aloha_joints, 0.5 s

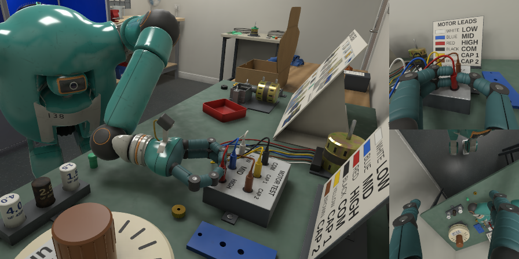R joints 160 63 -71 96 136 -115 -8, 354 -110 333, 0 0 -100, 0 100 0, 126, tips 0 -75 146, 12 74 147, -12 74 147. L joints 134 25 -129 75 -136 95 37, 730 159 66, 76 65 -3, 65 -75 -11, 5, tips 0 12 129, 12 -9 129, -12 -11 131. Torso joints 346. Base. Camera 1033 -115 338, -75 50 -44, 53 84 5
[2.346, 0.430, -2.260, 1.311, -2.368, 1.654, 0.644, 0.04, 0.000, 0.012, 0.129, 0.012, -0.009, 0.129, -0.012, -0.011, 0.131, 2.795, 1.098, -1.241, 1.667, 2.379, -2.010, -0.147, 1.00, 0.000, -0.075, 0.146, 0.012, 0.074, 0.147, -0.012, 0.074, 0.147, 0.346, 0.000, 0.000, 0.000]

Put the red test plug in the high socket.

[2.315, 0.414, -2.265, 1.287, -2.374, 1.645, 0.653, 0.00, 0.000, -0.002, 0.120, 0.012, 0.001, 0.123, -0.012, 0.002, 0.123, 2.793, 1.095, -1.243, 1.661, 2.375, -2.012, -0.151, 1.00, 0.000, -0.075, 0.146, 0.012, 0.074, 0.147, -0.012, 0.074, 0.147, 0.345, 0.000, 0.000, 0.000]
